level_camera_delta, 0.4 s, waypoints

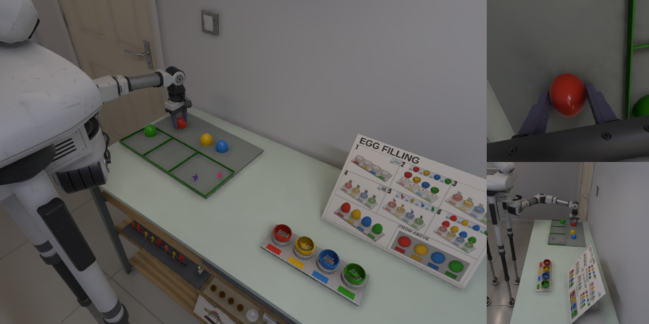R -254 732 1114, 0 100 0, -56 0 -83, 50. Base. Camera 761, 3 65 76, 100 -5 0

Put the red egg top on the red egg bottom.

R510420486500500500498 B500500500
